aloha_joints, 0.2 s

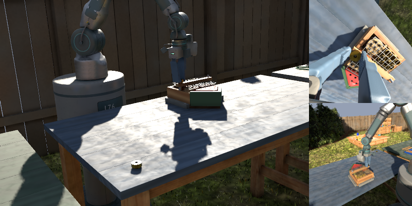R joints -27 22 124 5 34 11, 413 205 874, -2 4 -100, -20 98 5, 27. Torso joints 126. Base. Camera 1367 -916 1191, -68 68 -28, 71 70 -5
[-0.467, 0.387, 2.165, 0.084, 0.585, 0.195, 0.30, 0.126, 0.000, 0.000, 0.000]

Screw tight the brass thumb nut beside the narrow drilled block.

[-0.467, 0.388, 2.160, 0.063, 0.558, 0.753, 0.00, 0.126, 0.000, 0.000, 0.000]
